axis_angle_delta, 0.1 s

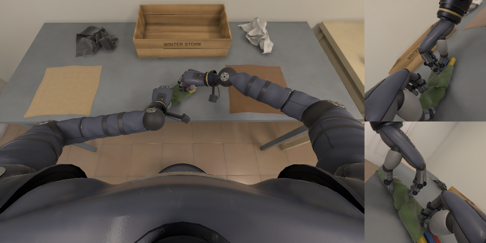R 530 -2 32, 14 39 -91, 29 87 41, 0, tips 15 44 123, 22 51 126, 4 49 125, -13 47 122, -28 49 109. L 464 65 37, 35 2 -94, -93 14 -34, 39, tips 15 -19 124, 21 -73 125, 4 -74 125, -13 -75 122, -27 -77 110. Base. Head 0 66. Camera 109 0 596, 41 0 -91, 0 -100 0

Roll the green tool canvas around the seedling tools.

right position: 0.0 0.0 -0.1; rotation: -0.73 0.64 0.24 0.1; thumb: 0.2 0.8 -0.3; index: -0.1 -0.8 -0.3; middle: 0.0 -0.3 -0.1; ring: 0.0 0.0 0.0; little: 0.0 0.0 0.0
left position: 0.0 0.0 0.0; gripper: 3.7; thumb: 0.0 -0.3 0.0; index: 0.0 0.0 0.0; middle: 0.0 0.1 0.0; ring: 0.0 0.3 0.0; little: 0.0 0.2 -0.1
base: 0.0 0.0 0.0
